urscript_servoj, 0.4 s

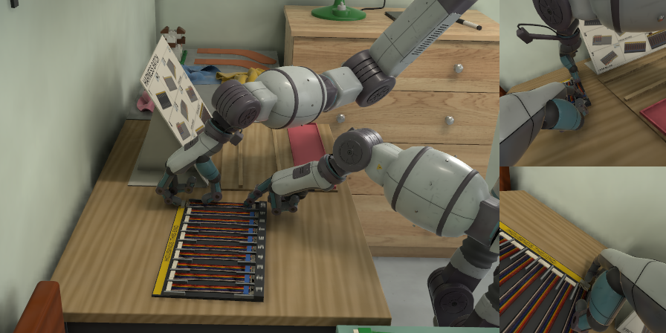R joints 43 20 -48 89 13 -74 45, 706 -31 6, -9 0 -100, 100 2 -9, 26, tips 24 26 133, 25 90 135, 9 55 93. L joints 7 18 -31 118 0 -62 41, 492 3 0, 5 -27 -96, -100 4 -6, 0, tips 44 -96 117, 45 -148 144, 7 -50 81. Torso joints 542. Base. Camera 594 1237 697, -1 -91 -42, -100 0 3
servoj([0.7588, 0.3453, -0.8312, 1.5600, 0.2333, -1.2839, 0.7901]) # right
rq_move(199) # right
set_thumb([0.024, 0.026, 0.133]) # right
set_index([0.025, 0.090, 0.135]) # right
set_middle([0.009, 0.055, 0.093]) # right
servoj([0.1259, 0.3155, -0.5446, 2.0576, 0.0036, -1.0795, 0.7151]) # left
rq_move(255) # left
set_thumb([0.044, -0.096, 0.117]) # left
set_index([0.045, -0.148, 0.144]) # left
set_middle([0.007, -0.050, 0.081]) # left
set_torso([0.542])
set_base([0.000, 0.000, 0.0000])

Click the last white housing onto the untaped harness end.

servoj([0.7677, 0.3425, -0.8288, 1.5531, 0.2356, -1.2834, 0.7854]) # right
rq_move(198) # right
set_thumb([0.024, 0.025, 0.133]) # right
servoj([0.1553, 0.3063, -0.5482, 2.0324, 0.0378, -1.1491, 0.7060]) # left
set_index([0.034, -0.124, 0.153]) # left
set_middle([0.007, -0.050, 0.080]) # left
set_torso([0.541])
